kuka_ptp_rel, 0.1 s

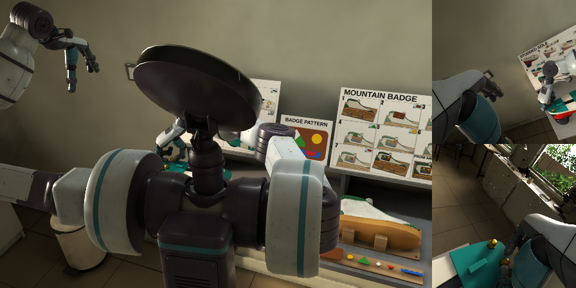R joints 83 -12 -81 46 101 -66 -60, 663 375 207, 1 0 -100, -34 94 0, 10, tips 24 36 133, 26 80 135, 9 54 93. L joints -3 90 57 114 93 -96 24, 454 521 682, 0 0 -100, -100 0 0, 119, tips 21 14 152, 30 -130 154, 6 -130 154. Torso joints 558. Base. Camera -634 -244 1216, 79 26 -56, 24 -96 -10

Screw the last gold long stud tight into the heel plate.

R: GRIP(4.9)
R: SET_thumb({thumb_x 0.0, thumb_y 3.1, thumb_z 0.0})
R: SET_index({index_x 0.5, index_y -2.0, index_z 0.0})
